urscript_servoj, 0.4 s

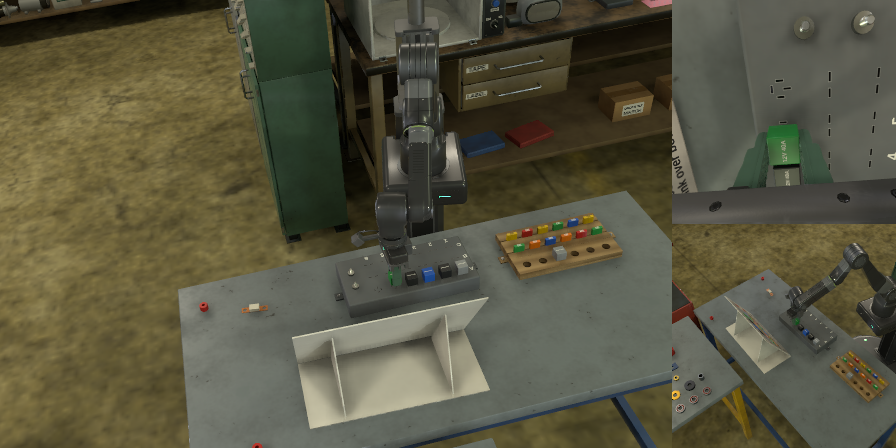R joints 4 47 72 0 60 71, 625 -109 84, 0 0 -100, -97 -24 0, 27. Torso joints 501. Base. Camera 1976 -102 1406, -76 -8 -64, -2 100 -9
servoj([0.0768, 0.8244, 1.2641, -0.0012, 1.0500, 1.2475])
rq_move(193)
set_torso([0.501])
set_base([0.000, 0.000, 0.0000])

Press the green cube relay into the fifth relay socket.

servoj([0.0784, 0.8340, 1.2686, -0.0011, 1.0359, 1.2460])
rq_move(255)
set_base([0.000, 0.000, -0.0001])
